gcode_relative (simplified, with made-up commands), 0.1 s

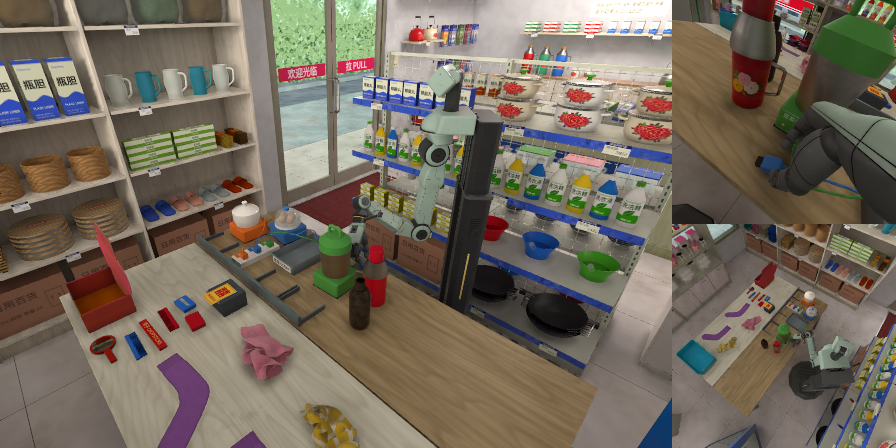R 379 216 60, -25 13 -96, 46 89 -1, 24, tips 20 26 149, 20 86 150, 8 52 90, -13 48 80. Base. Camera 318 1627 1043, 11 -86 -49, -99 -12 -1

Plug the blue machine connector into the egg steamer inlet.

G91 G1 X-1.8 Y0.4 Z-8.8 A0.0 B0.0 C0.0 S23.8
